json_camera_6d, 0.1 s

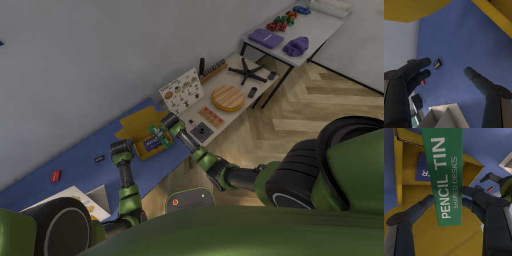R -215 35 881, -61 46 64, -40 52 -75, 44, tips 0 -31 145, 12 30 147, -12 30 147. L -455 157 874, -67 8 74, 62 60 51, 58, tips 0 37 145, 12 -37 146, -12 -38 146. Base. Camera 945, 0 -49 -87
{"right": {"position": [-0.215, 0.035, 0.881], "rotation": [0.684, 0.718, 0.128, -0.403, 0.519, -0.754], "gripper": 0.044, "thumb": [0.000, -0.031, 0.145], "index": [0.012, 0.030, 0.147], "middle": [-0.012, 0.030, 0.147]}, "left": {"position": [-0.455, 0.157, 0.874], "rotation": [0.399, -0.800, 0.448, 0.625, 0.595, 0.505], "gripper": 0.058, "thumb": [0.000, 0.037, 0.145], "index": [0.012, -0.037, 0.146], "middle": [-0.012, -0.038, 0.146]}, "base": [0.000, 0.000, 0.000]}

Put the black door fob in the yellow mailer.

{"right": {"position": [-0.243, 0.045, 0.888], "rotation": [0.893, 0.374, 0.249, -0.136, 0.754, -0.642], "gripper": 0.030, "thumb": [0.000, -0.015, 0.142], "index": [0.012, 0.017, 0.143], "middle": [-0.012, 0.017, 0.144]}, "left": {"position": [-0.488, 0.168, 0.878], "rotation": [0.021, -0.942, 0.334, 0.721, 0.246, 0.648], "gripper": 0.060, "thumb": [0.000, 0.039, 0.145], "index": [0.012, -0.038, 0.146], "middle": [-0.012, -0.039, 0.147]}, "base": [0.000, 0.000, 0.000]}
